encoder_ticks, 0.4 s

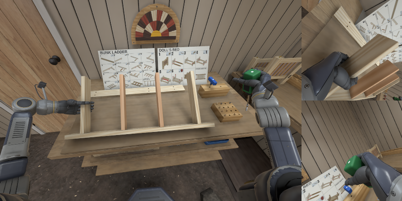R joints 94 47 -69 110 13 -30 95, 535 -473 1112, 96 20 -22, 27 -87 42, 17, tips 11 13 128, 24 48 112, 5 41 115, -12 47 116, -37 84 109. L joints 63 53 -49 69 95 -86 62, 547 296 963, 6 -100 -7, -63 -9 77, 34, tips 15 -23 122, 21 -76 124, 4 -68 125, -12 -73 121, -27 -83 108. Torso joints 532. Base. Head -4 45. Camera 115 -6 1395, 70 -5 -71, -7 -100 0
3123,2582,1267,3297,2194,1712,3132,17,11,13,128,24,48,112,5,41,115,-12,47,116,-37,84,109,2770,2649,1488,2832,3130,1066,2757,34,15,-23,122,21,-76,124,4,-68,125,-12,-73,121,-27,-83,108,532,0,0,2048,2002,2559

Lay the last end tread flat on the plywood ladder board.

3163,2585,1148,3359,2128,1746,3031,1,10,22,128,19,40,106,5,37,112,-10,38,111,-37,84,109,2666,2734,1459,2643,3133,1025,2813,19,18,-73,99,20,-45,115,5,-51,118,-12,-65,119,-26,-77,110,532,0,0,2048,2002,2559
